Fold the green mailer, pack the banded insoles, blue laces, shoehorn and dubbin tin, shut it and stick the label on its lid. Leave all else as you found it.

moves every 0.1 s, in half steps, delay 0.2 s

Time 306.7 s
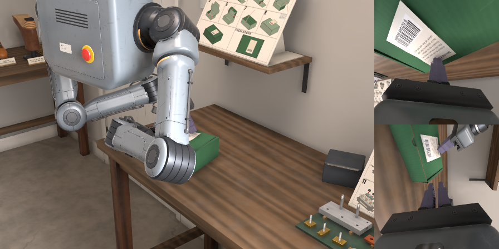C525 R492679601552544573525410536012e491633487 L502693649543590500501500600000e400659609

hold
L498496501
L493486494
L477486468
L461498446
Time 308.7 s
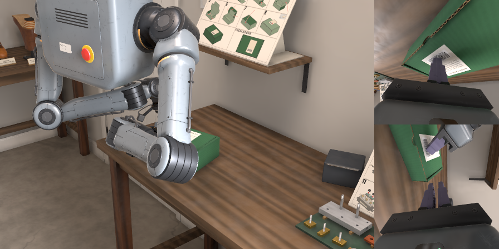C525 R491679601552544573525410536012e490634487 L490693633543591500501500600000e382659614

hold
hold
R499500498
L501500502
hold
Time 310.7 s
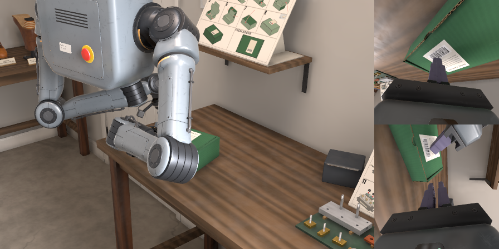C525 R491679601552544573526410535012e491634487 L490690634543590500501500600000e383660618

R507496491 L470448528500500500540
R508492488 L454444543499500498540
R511492485 L442454552499500498540e470494477
R512492481 L432466553499500496540e474490443
R511492485 L429476556499500496527
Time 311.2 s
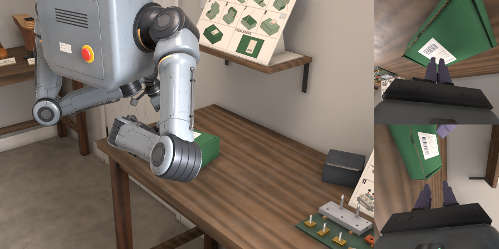C525 R493677598552544573526410535045e493631485 L481679642544590500501500600024e377659619

R509494490 L435488550500498496500
R505496492 L448496543500498496500
L469500525
R502498499 L488502509
hold
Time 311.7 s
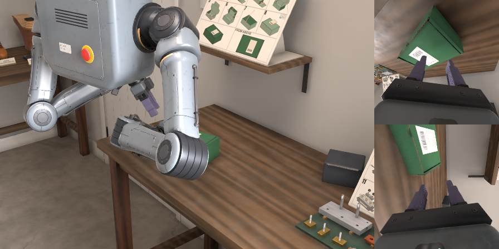C525 R495676595552544573526410536050e496629483 L466675654547588499501501600051e379655599

R500500500
hold
hold
hold
hold
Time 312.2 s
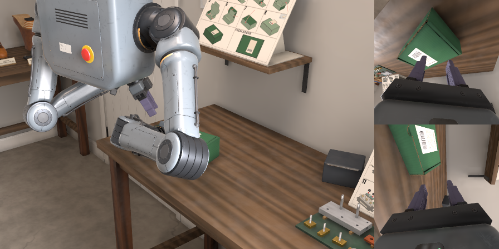C525 R495676595552544573526410535050e496629483 L465676654547588499500500600051e379655599

R502500499
hold
hold
hold
hold
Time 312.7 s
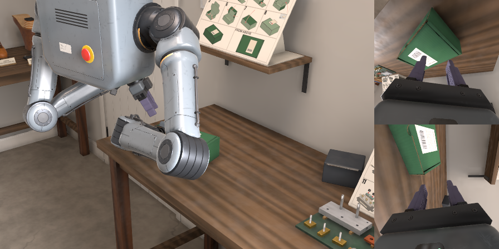C525 R496676595552544573526410535050e496629483 L465676654547588499500500600051e379655599

hold
hold
hold
hold
hold
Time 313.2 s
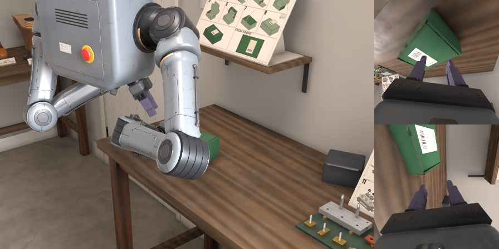C525 R496676595552544573526410535050e496629483 L465676654547588499500500600051e379655599

hold
hold
hold
hold
hold
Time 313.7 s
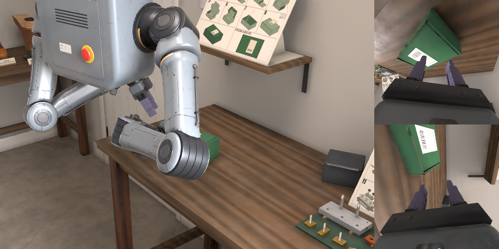C525 R496676595552544573526410535050e496629483 L465676654547588499500500600051e379655599

hold
hold
hold
hold
hold
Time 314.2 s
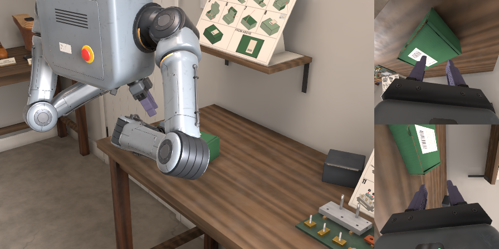C525 R496676595552544573526410535050e496629483 L465676654547588499500500600051e379655599

done
